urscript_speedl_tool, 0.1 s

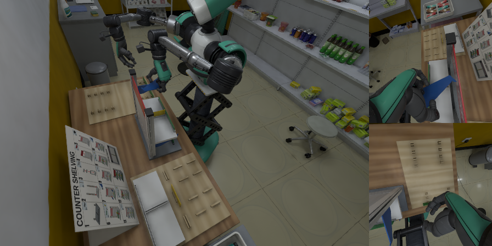R -251 538 902, 73 64 -23, -57 76 32, 20, tips 15 29 124, 24 64 126, 6 65 126, -10 40 66, -22 39 59. L -101 508 663, -43 89 12, -70 -41 59, 23, tips 16 -20 106, 17 -73 107, 6 -45 65, -10 -41 59, -21 -41 53. Base. Camera 1582, 7 75 66, 100 -9 0

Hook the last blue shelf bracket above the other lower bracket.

speedl(in_tool([0.000, 0.000, 0.000, 0.00, 0.00, 0.00]), a=5) # right
rq_move(201) # right
set_thumb([0.000, 0.000, 0.000]) # right
set_index([0.000, 0.000, 0.000]) # right
set_middle([0.000, 0.000, 0.000]) # right
set_ring([0.000, 0.000, 0.000]) # right
set_little([0.000, 0.000, 0.000]) # right
speedl(in_tool([-0.024, 0.228, -0.021, -0.16, 0.02, 0.35]), a=5) # left
rq_move(234) # left
set_thumb([0.000, 0.000, 0.000]) # left
set_index([0.000, 0.000, 0.000]) # left
set_middle([0.000, 0.000, 0.000]) # left
set_ring([0.000, 0.000, 0.000]) # left
set_little([0.000, 0.000, 0.000]) # left
set_base([0.000, 0.000, 0.00])
